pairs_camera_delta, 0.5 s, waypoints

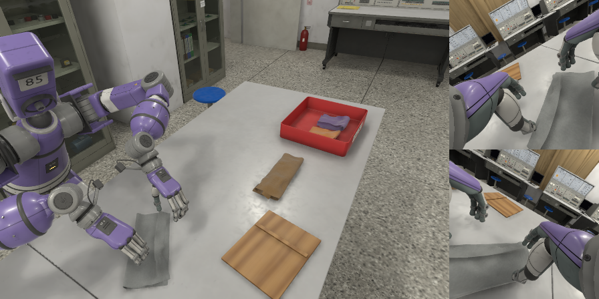R -249 271 785, 20 74 64, 87 17 -46, 62, tips 15 8 125, 21 85 125, 4 86 125, -12 86 121. L -175 193 887, 2 89 45, -81 -24 53, 63, tips 15 -8 124, 21 -86 126, 4 -86 125, -13 -86 121. Base. Camera 1543, -4 -81 -59

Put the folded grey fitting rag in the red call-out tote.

R: position x=-19 y=-15 z=+35 rotation rx=+5.4 ry=+23.6 rz=+16.6 thumb thumb_x=+0 thumb_y=+0 thumb_z=+0 index index_x=+0 index_y=+1 index_z=+0 middle middle_x=+0 middle_y=+0 middle_z=+0 | L: position x=-7 y=+33 z=-33 rotation rx=+0.4 ry=+25.8 rz=+23.7 grip=-1 thumb thumb_x=+1 thumb_y=+1 thumb_z=+0 index index_x=+0 index_y=+0 index_z=+0 middle middle_x=+0 middle_y=+0 middle_z=+1 ring ring_x=+0 ring_y=+0 ring_z=+0 | base forward=+0 left=+0 turn_left=+0.0
